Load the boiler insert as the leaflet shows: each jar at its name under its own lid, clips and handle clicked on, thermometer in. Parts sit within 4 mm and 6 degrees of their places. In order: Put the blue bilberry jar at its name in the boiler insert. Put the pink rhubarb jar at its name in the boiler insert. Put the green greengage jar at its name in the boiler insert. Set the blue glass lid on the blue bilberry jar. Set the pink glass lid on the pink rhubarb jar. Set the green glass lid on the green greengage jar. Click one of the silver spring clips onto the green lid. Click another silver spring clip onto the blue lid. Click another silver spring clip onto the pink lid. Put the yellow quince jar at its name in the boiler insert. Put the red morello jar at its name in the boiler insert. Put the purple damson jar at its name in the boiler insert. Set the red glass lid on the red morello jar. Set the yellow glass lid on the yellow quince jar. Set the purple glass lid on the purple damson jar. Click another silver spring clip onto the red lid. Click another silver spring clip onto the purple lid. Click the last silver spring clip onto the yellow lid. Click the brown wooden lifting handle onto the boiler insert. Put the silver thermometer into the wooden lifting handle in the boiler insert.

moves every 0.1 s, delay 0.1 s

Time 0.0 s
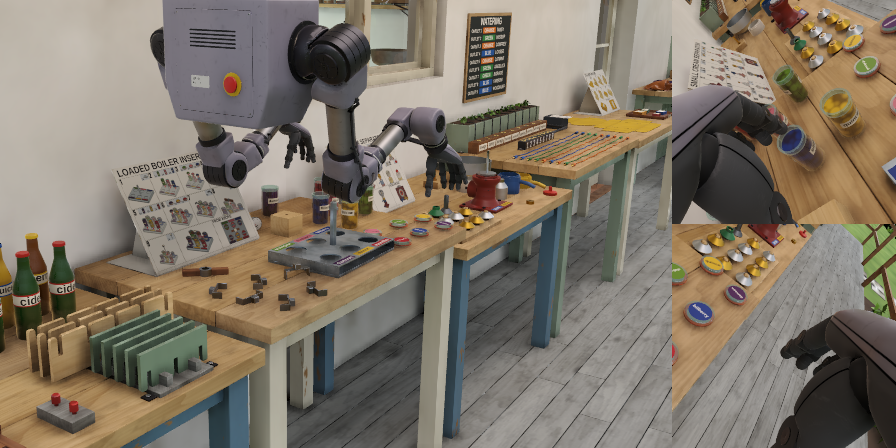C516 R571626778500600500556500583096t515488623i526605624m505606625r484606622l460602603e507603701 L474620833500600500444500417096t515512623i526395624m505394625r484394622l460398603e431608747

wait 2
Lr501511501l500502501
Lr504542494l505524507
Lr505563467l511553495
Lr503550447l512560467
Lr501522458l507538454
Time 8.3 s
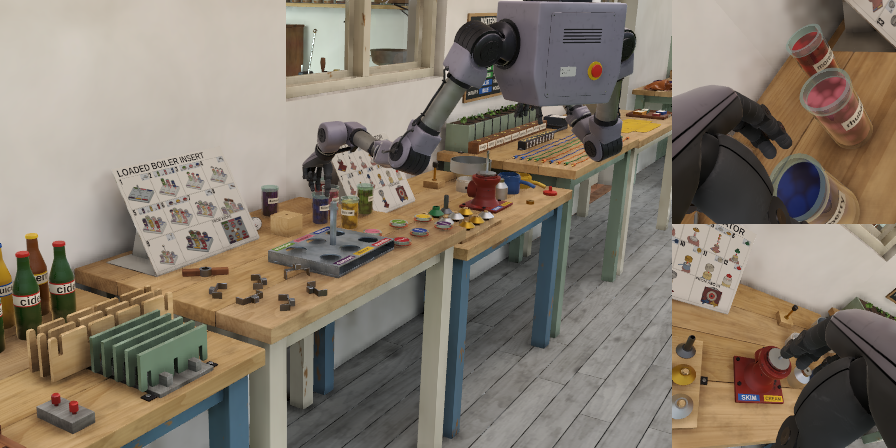C516 R666598932497600506456494590096t515488623i526605624m505606625r484606622l460602603e705606854 L490653867500600500544499410064t515493624i524415625m505414625r489460566l473462560e552605784

L500505500500500501500t500495500i500505500m500505500
Lt500495500i499505500m500505500
Lt500496500i500505500m500505500
Lt500496500i500500501m500505500
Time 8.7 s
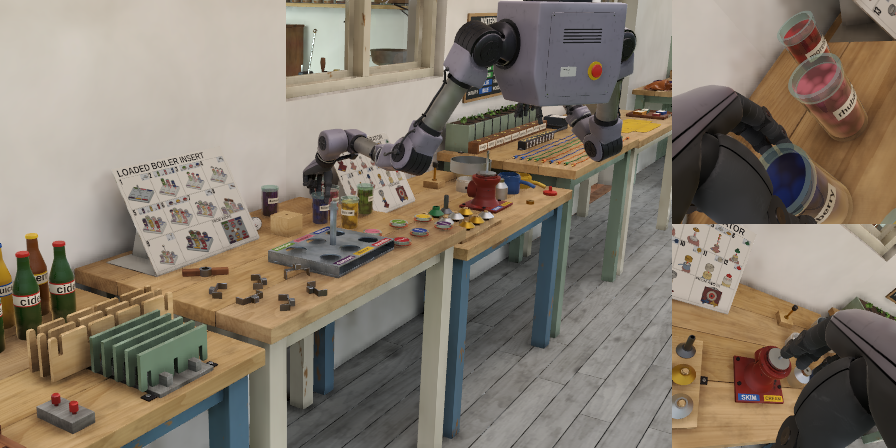C516 R666598932497600506456494590096t515488623i526605624m505606625r484606622l460602603e705606854 L490655867500600500544500410054t515488624i524420625m505419625r489460566l473462560e553605784

Lt500490499i500505500m500505499
Lt502464491i499518496m500516495r500500498l500500498
Lt505445476i498530491m500528489r500500497
L499500500t507440470i497533489m500531487l500500497
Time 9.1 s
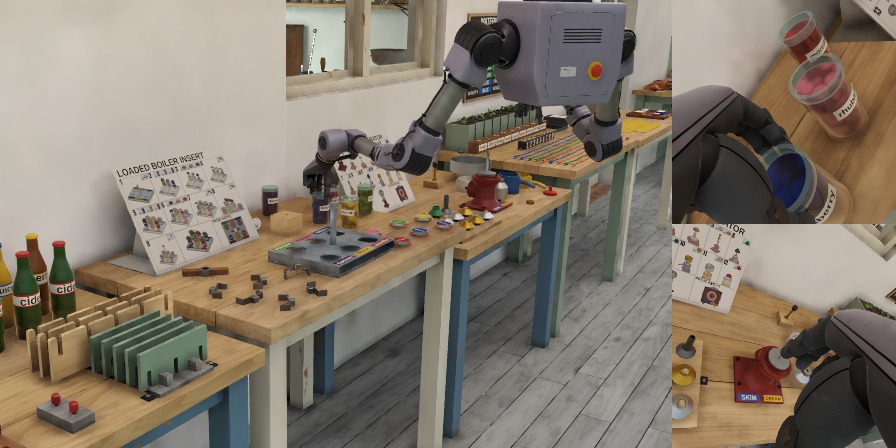C516 R665598932497600506456494590096t515488623i526605624m505606625r484606622l460602603e705606854 L490655867499600500544500410049t515485624i523422626m505421625r489460565l473462559e553605784

L499500500t509439468i497535488m500534486r500500497
L499499500r500500497l500500498
L500493500l500500498
L501486497500499500500r500500497l500500498
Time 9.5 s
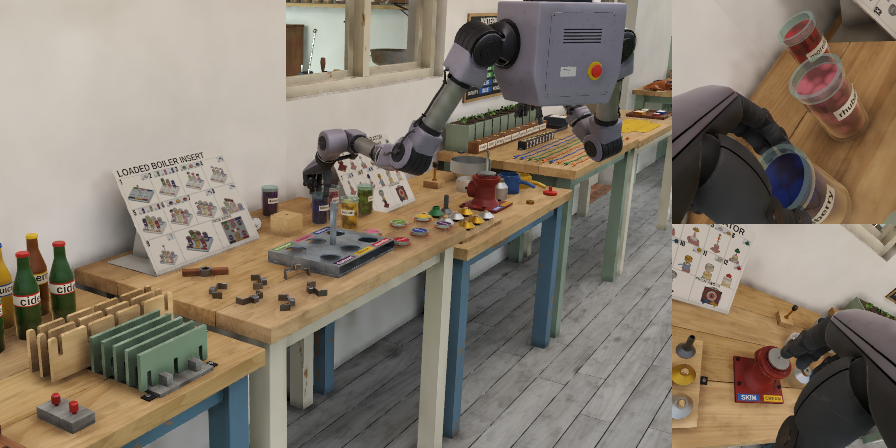C516 R665598932497600506456494590096t515488623i526605624m505606625r484606622l460602603e705606854 L490655867500600500544500410047t513484624i523423625m505422625r489460561l473462556e552605784

L503479485501492500500
L506476470500485500500t511438467i497534489r500499497l500499498
L509480459500482500500
L509486456500482500500
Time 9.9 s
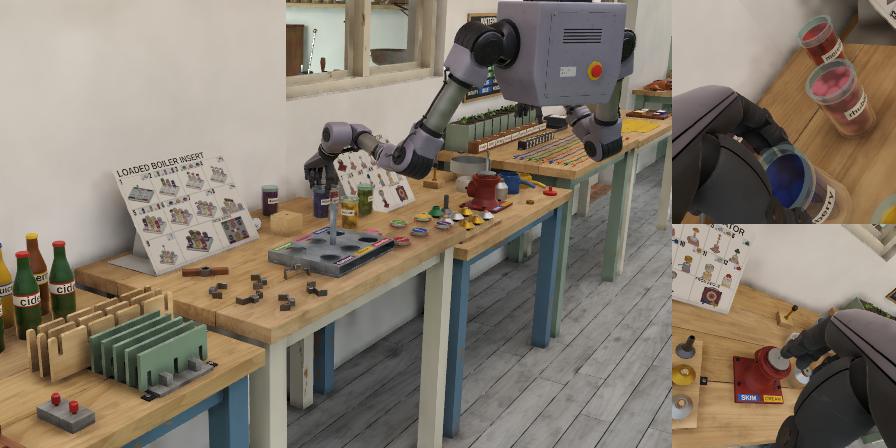C516 R665598932497600506456494590096t515488623i526605624m505606625r484606622l460602603e705606854 L491648860500600500555500416047t513485624i523423625m505422625r488459558l473462554e553607775

L510490454500481500500t511438466r500499499l500499498
L511492454500481500500
L510493455500482500500
L509494454500482499500
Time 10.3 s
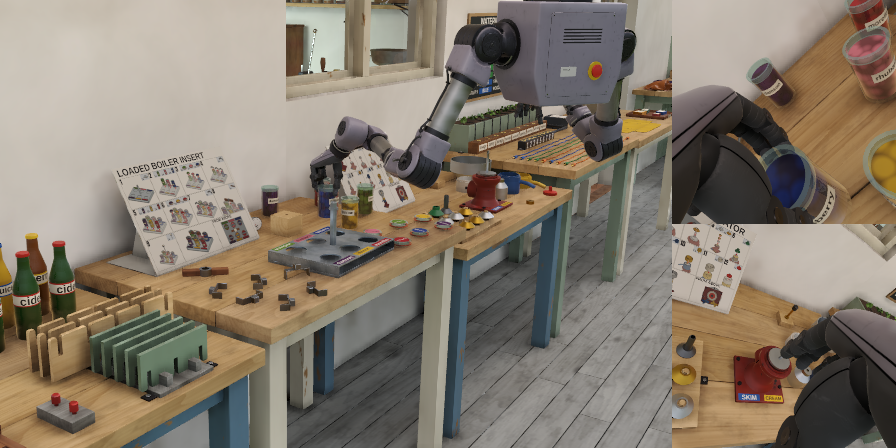C516 R666598932497600506456494590096t515488623i526605624m505606625r484606622l460602603e705606854 L496643838499600500578501437047t514485624i523423625m505422625r488458557l472461551e556606749

L510497453500481499500
L510500455499482500500
L508505466499485500500
L504508476500489500500
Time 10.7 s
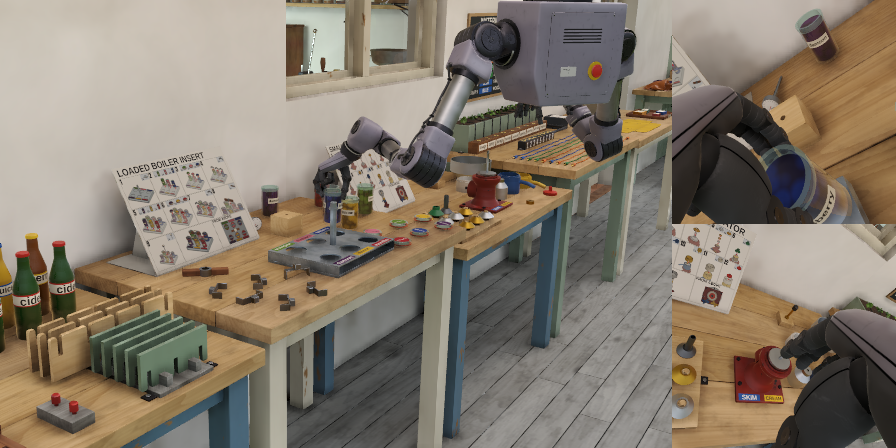C516 R666598932497600506456494590096t515488623i526605624m505606625r484606622l460602603e705606854 L501642819499600500592501461047t514485624i523423625m505422625r488458556l472461551e556599732

L502505489500494500500
L500501496
hold
hold
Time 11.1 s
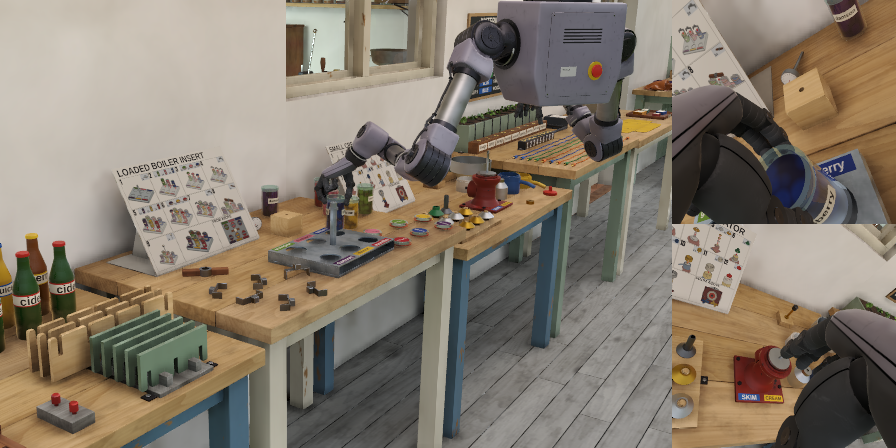C516 R666598932497600506456494590096t515488623i526605624m505606625r484606622l460602603e705606854 L502644814499600500595501468047t514485624i523423625m505422625r488458556l472461551e557599730

L500504500499500499500
L500509501498500498500
L500515501
L499518500
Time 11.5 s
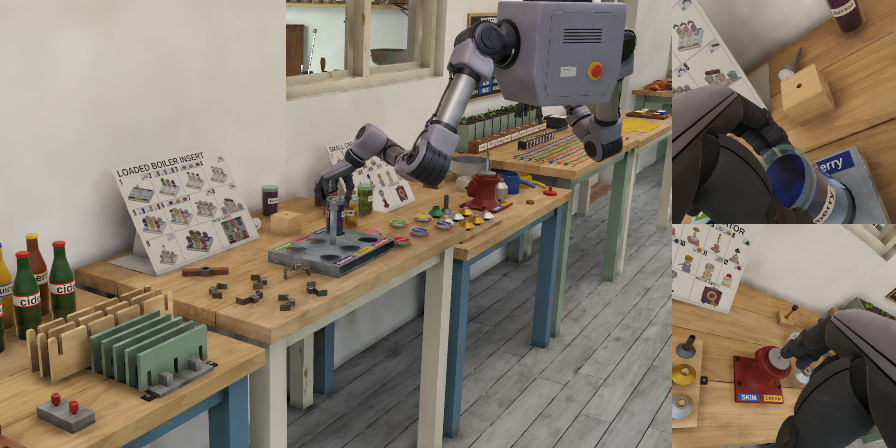C516 R666598932497600506456494590096t515488623i526605624m505606625r484606622l460602603e705606854 L502646814501600499595499468047t514485624i523423625m505422625r488458556l472461551e558600731

L500516499t512438466m500532487r500499499l500499499
L500511500
hold
hold
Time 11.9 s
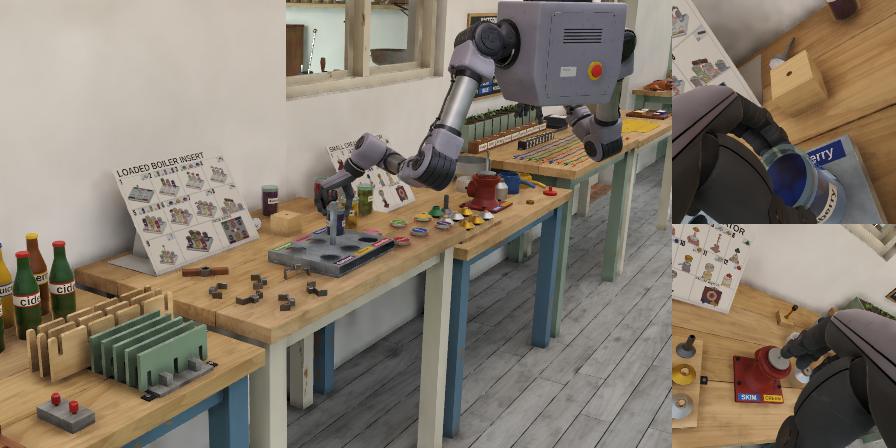C516 R666598932497600506456494590096t515488623i526605624m505606625r484606622l460602603e705606854 L502653814501600498595499468047t518485625i523423625m505423625r488457556l472460551e562603733

hold
L500501500t504449479i498526493m500524492
Lt501481497i499509499m500509498
L501500500t499501500i500501500m500501500
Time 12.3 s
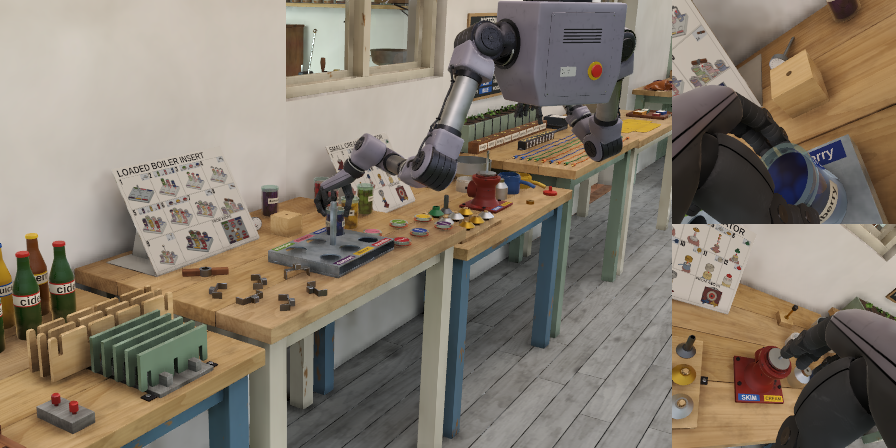C516 R665598932497600506456494590096t515488623i526605624m505606625r484606622l460602603e705606854 L501653814501600499595499468047t519485625i523423625m505423625r488457556l472460550e562603734

Li500500499m500500499
Lt500501500i500500499
L501498500i500499500m500499500
L500486500t501502499i500498500m500498500
